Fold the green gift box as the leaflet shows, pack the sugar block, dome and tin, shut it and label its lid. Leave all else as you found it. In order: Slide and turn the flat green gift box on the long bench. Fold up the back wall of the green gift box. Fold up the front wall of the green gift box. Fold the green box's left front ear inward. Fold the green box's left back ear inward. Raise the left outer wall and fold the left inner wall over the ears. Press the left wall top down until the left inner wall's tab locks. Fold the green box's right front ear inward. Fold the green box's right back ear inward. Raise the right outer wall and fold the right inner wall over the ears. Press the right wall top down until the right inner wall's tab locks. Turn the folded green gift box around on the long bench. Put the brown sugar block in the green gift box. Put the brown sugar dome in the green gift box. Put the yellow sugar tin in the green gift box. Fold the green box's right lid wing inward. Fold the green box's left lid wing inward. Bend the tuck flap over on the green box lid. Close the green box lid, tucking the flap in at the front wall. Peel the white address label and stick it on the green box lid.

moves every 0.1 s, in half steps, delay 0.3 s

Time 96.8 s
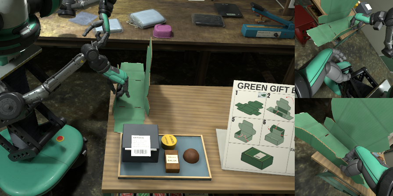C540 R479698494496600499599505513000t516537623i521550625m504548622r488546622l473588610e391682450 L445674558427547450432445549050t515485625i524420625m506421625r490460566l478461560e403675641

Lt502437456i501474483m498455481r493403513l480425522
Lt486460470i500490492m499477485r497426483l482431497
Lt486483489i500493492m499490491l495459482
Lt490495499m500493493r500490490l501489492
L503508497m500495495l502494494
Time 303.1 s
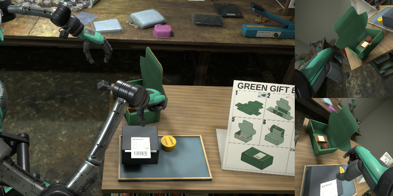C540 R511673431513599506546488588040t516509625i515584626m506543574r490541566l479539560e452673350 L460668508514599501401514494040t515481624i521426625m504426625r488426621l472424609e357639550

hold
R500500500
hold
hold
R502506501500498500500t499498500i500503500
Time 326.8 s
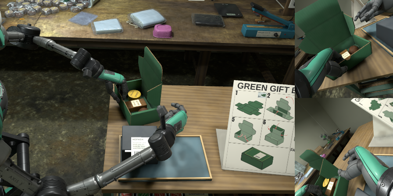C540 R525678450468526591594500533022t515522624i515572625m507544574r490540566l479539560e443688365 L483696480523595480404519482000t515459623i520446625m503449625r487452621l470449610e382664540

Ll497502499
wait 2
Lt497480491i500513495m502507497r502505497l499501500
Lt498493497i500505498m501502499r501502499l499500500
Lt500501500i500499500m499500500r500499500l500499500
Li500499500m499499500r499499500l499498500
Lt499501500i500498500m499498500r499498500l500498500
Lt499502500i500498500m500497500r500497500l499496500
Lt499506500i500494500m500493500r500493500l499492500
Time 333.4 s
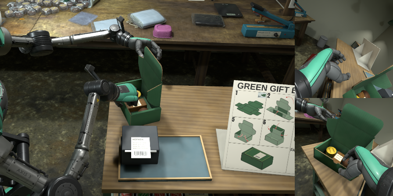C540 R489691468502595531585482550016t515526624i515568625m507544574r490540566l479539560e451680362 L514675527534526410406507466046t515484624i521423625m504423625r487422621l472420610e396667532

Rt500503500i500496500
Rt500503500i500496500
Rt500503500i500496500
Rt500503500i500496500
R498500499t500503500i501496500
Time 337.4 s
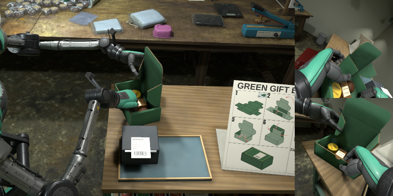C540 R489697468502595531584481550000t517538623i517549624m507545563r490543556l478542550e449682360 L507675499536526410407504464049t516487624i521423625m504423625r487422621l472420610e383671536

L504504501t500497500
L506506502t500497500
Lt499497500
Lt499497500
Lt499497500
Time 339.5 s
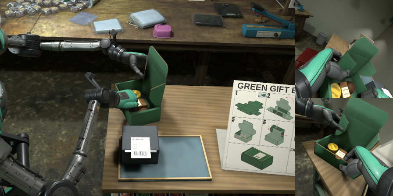C540 R489697468502595531584481550000t516538623i517549624m507545563r490543556l478542550e449682360 L508676498536526410407504463022t516473624i521436624m504436625r487439622l472437610e384672535

Lt500494499i500503500m500502500l500501500
Lt500493499i500504499r500501500
Lt500492499i500505499m500503500r500502500l500502500
Lt500491498i500506498m500503499r500502500l500502500
Lt500491497i499507498m500503499r500502500l500503500
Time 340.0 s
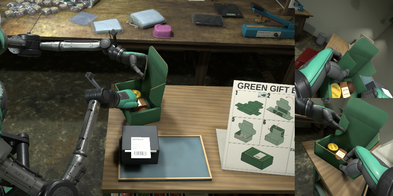C540 R489697468502595531584481550000t516538623i517549624m507545563r490543556l478542550e449682360 L508676498536526411407504463017t516470623i521438625m504438625r487441622l472439610e384672535

Lt501491497i499507498m500503499r500502500
Lt501492498
Lt501493498i500506498m500502500
Lt501491498i500507498m500502500r500501500l500501500
Lt501492498m500503500r500502500l500502500
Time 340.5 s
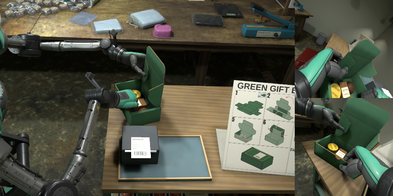C540 R489697468502595531584481550000t516538623i517549624m507545563r490543556l478542550e449682360 L508676498536526411407504463005t516463622i520443624m504443624r487444622l472442610e384672535

Lt500495499i500504499m500502500
Lt500498500i500503500m500501500r500502500l500502500
Lt500501500i500502500
Lt500502500i500501500
Lt500502500m500499500
Lt500501501m500500501l500501500
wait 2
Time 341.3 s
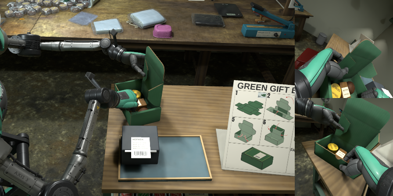C540 R489697468502595531584481550000t516538623i517549624m507545563r490543556l478542550e449682360 L508676498536526411407504463007t515465623i521444625m504444624r487446622l472445610e384672535

hold
L499502507t500499500
L497500516t500500499i500500501r500501500
L494502522t500501500i500499500m500499500r500499500l500499500
L492500522t500501500i500499500m500498500r500498500l500498500
L490500523t500501500i500498499m500497500r500497500l500497500
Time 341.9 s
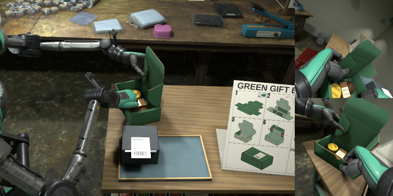C540 R489697468502595531584481550000t516538623i517549624m507545563r490543556l478542550e449682360 L508676498536526410407504463009t515467624i521443625m504444625r487446622l472446610e384672535

L490500523t500501500i500497500m500497500r500497500l500497500
L488502535t500505500i500492500m500491500r500492499l501493500
L483502547t500511499i500487500m500486500r500485499l500486500
L479502561t500511499i500488500m500487500l500483500e481492510
L474494567504498501500t500505500r500490500e477482517
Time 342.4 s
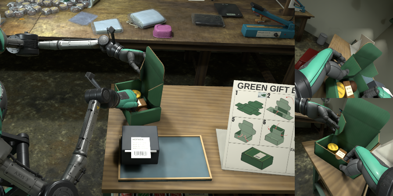C540 R489697468502595531584481550000t516538623i517549624m507545563r490543556l478542550e449682360 L505676504536526411407504463016t515471625i521441625m504441625r487443622l473443610e381672536

L467456562523492507500l500493499e460440542
L462418544544486514500i500499500e450398560
L469404526556484514500
L482416511559486511500
L501430493558498500500
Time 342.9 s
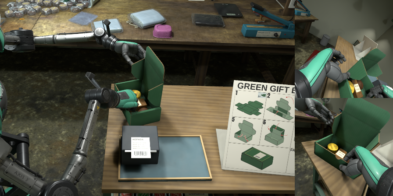C540 R489697468502595531584481550000t516537623i517549623m507545563r490543556l478542550e449682360 L499673518538532413408504461040t515481624i521427625m504426625r487426621l473424609e375666541

L517442478559510490500
L532454457558516485500
L542464446554516483500
Rt500530486 L531480461536512489500
hold
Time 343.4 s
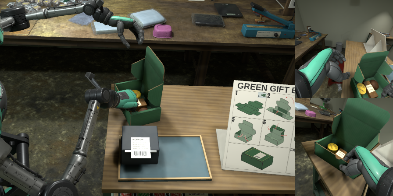C540 R489697468502595531584481550000t516538623i517549624m507545563r490543556l478542550e449682360 L496654521542571444410522462040t515481625i521426625m504426625r487426622l473423609e372648548

L503500500
hold
L505502497t500496500i500502500m500503500r500503500l500504500
R503516500 L518504476504498501500t500494500i500504500m500505500r500505500l500506500
R503518500 L531506455509496505500m500505500r500505500l500506500
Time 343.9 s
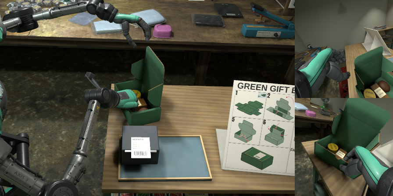C540 R489697468502595531584481550000t516538623i517549624m507545563r490543556l478542550e449682360 L501649514544581461410538478040t515481625i521426625m504426625r487426622l473423609e380648546

L536506444512496505500t500495500i500504501m500505500r500505500l500505500
L532508448512496505500t500496500i500504500m500505500r500505500l500505500
R502520501 L524508457507496504500t500496500i500505500m500505500r500505500l500505500
L519508463t500495500i500506500m500505500r500505500l500505500
L516510469502500501500t500495500m500505500r500505500l500504500e519500490
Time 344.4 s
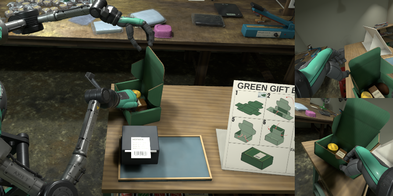C540 R489697468502595532584481550000t516538623i517549624m507545563r490543556l478542550e449682360 L506650506543584466410537478029t515475625i521430625m504431625r487431622l473430609e387649544

L514512475t500495500i500505500m500505500r500505500l500504500
L509506487500500500500t500495500i500506500m500506500r500505500l500504500
L504504495t500495500i500506500m500506500r500505500l500504500
Lt500495500i500506500m500506500r500505500l500504500
Lt500495500i500506500m500506500r500505500l500504500
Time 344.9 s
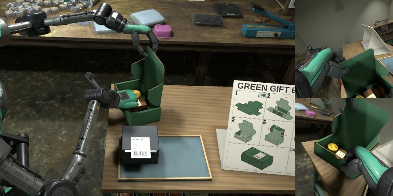C540 R489697468503595532584481550000t516538623i517549624m507545563r490543556l478542550e448682360 L510652497542586470409536478014t515468625i521438626m504439626r487439622l473437609e395649540

Lt500498500i500505500m500502500r500506500l500504500
L500502500501500498500t501487495i499507497m500502498r500505500l500507500
L485504495506500487500t503474488i499513493m500505496
L471506491510500474500t504466481i498518490m501507495
Rt504531485i506474484 L465506488513500466500t503469483l500501500
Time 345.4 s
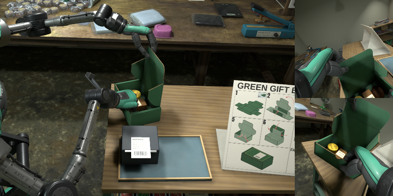C540 R489697468503595532584481550000t516538623i517549624m507545563r490543556l478542550e448682360 L510652496542585469410536478002t515463625i521445627m504448626r487447622l473444609e395649540

L471506488515500465500t502471485i495521490m501508496r500501500l500501500
L478510489513502466500t499470485
L484512491513502466500m500507497
R500518500 L485512493513502466500
L485512493515502465500
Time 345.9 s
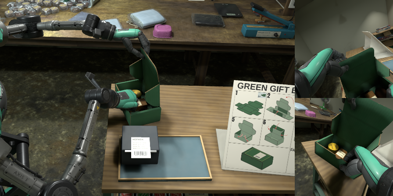C540 R489697468503595532584481550000t517538623i517550624m507545563r490543556l478542550e448682360 L504652494560577477420557481000t520459623i528445625m505449624r487451622l473449609e385654543

L485514493513502464500
Rt502530485i506473483 L488516492513500464500e468564472
L489518491515500465500t499472485i495523489e469572462
L491520492515502465500
L494522492513502464500
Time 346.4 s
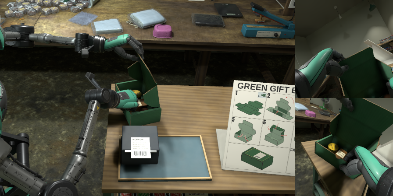C540 R489697468503595532584481550000t517538623i517550624m507545563r490543556l478542550e448682360 L500654492580557484441580490000t519458623i524444626m505449624r487451622l473450609e376666541

L498522493512500465500m500509495
L503522497512500468500
L507522498512500474500t501473486r501505497
L507528501511498478500
L509536502511498475500m502510494
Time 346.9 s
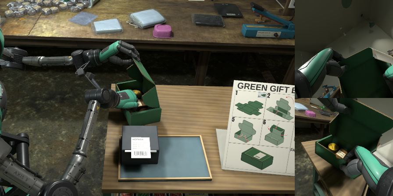C540 R489697468503595532584481550000t517539623i517550624m507545563r490543556l478542550e449682360 L497656491594531489469595501000t517457623i521444626m504448625r487451622l473450609e368689524

L513542503511500469500e541514343
L519546506510500467500e546496405
L523544507511498469500e542492457
L519534506504498483500i498521490r502508497e525496487
L513524503e507500504
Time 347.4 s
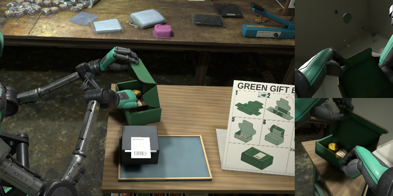C540 R489697468503595532584481550000t517539623i517551624m507545563r490543556l478542550e448682360 L497660491599508491493599512000t516457623i521444626m504447625r486450622l473450609e372705479

Rt501528486i506471483 L510520504
Li497519491r503510495
hold
hold
hold
